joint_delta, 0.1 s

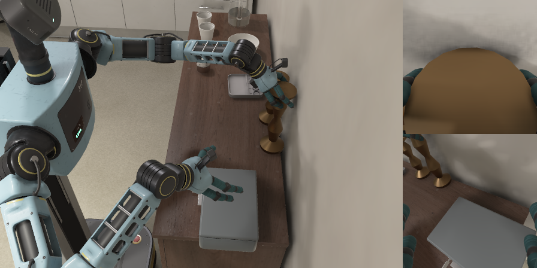R joints 42 60 -35 129 -114 57 -61, 504 -121 289, 60 56 -57, 55 -81 -22, 112, tips 19 -66 131, 19 66 131, -19 66 131, -19 -66 131. L joints 63 36 -49 79 -139 70 -59, 704 253 239, 69 0 -73, 0 -100 0, 81, tips 18 50 131, 19 -47 131, -19 -26 131, -19 27 131. Torso joints 718. Camera 498 -719 1052, -5 69 -72, 100 7 0

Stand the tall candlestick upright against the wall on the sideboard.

R499502501503500500502500 L497501500502497495502512t500510501i500489501m500484499r500518499
